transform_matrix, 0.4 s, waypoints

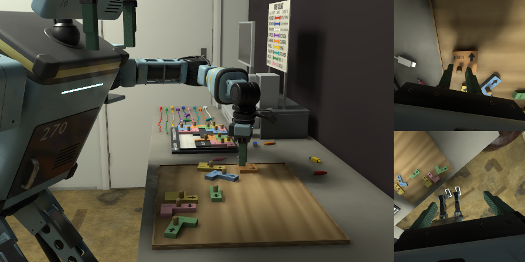R 411 -232 414, 0 0 -100, 0 -100 0, 110. L 507 326 37, -1 0 -100, 16 -99 0, 30. Base. Camera 831 -895 444, -35 90 -24, 93 36 0
right matrix: 1.000 0.000 0.002 0.411 0.000 -1.000 0.000 -0.232 0.002 0.000 -1.000 0.414; gripper: 0.110
left matrix: 0.987 0.163 -0.005 0.507 0.163 -0.987 0.000 0.326 -0.005 -0.001 -1.000 0.037; gripper: 0.030
base: 0.000 0.000 0.000

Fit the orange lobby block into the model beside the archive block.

left matrix: 0.987 0.162 -0.004 0.507 0.162 -0.987 0.000 0.326 -0.004 0.000 -1.000 0.034; gripper: 0.000
